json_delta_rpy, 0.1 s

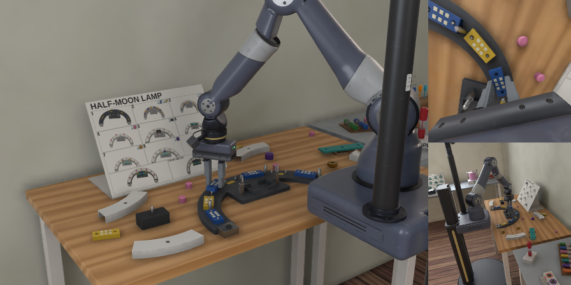R 420 263 44, -1 0 -100, 83 56 -1, 25. Base. Camera -697 984 612, 80 -51 -32, -55 -84 -1

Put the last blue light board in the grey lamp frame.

{"arm": {"position": {"x": 0.5, "y": 0.0, "z": -1.7}, "grip": 0.20}}
